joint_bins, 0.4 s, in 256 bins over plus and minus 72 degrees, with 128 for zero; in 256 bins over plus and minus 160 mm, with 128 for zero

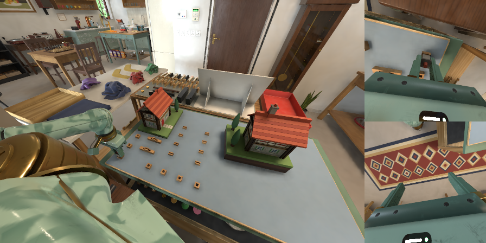R joints 51 134 -50 131 -90 84 -129, 229 -489 243, 1 -1 -100, 95 33 0, 110. L joints 113 125 -124 131 98 -95 57, 204 488 44, 0 0 -100, -31 95 0, 21. Torso joints 312. Base. Head 39 42. Camera 140 53 535, 58 47 -67, 63 -77 0

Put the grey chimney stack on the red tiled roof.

128 128 128 128 128 128 128 255 126 128 134 130 133 124 130 0 128 128 128 128 128 128
